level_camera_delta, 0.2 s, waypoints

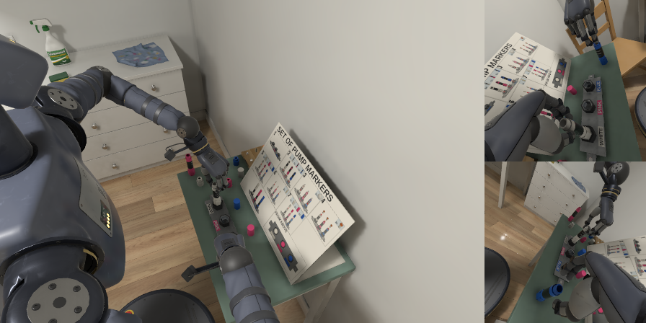R -67 802 371, 0 100 0, -25 0 97, 43, tips 15 18 124, 24 76 125, 6 76 125, -10 40 66, -21 39 60. L -110 809 639, 0 100 -2, -80 1 60, 15, tips 15 -31 124, 24 -61 125, 7 -60 125, -10 -42 56, -22 -42 51. Camera 929, -2 73 68, 100 3 0

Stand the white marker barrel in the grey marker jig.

R500500500500500500501t500500500i500500500m500499499r500500500l500500500 L500509500500500500485t501486496i498509497m499506498r500500501l500500500
